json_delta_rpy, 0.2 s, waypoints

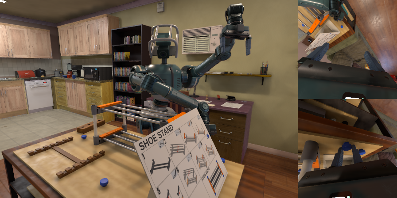R 583 -63 37, 51 -24 -82, 42 91 -1, 27. L 557 100 495, 29 -18 -94, 35 93 -7, 110. Base. Camera 1161 -599 436, -90 38 -20, 39 92 0

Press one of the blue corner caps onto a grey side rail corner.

{"right": {"position": {"x": 0.0, "y": 0.0, "z": 9.0}, "grip": 0.00}, "base": {"forward": -0.1, "left": 0.0, "turn_left": 0.0}}
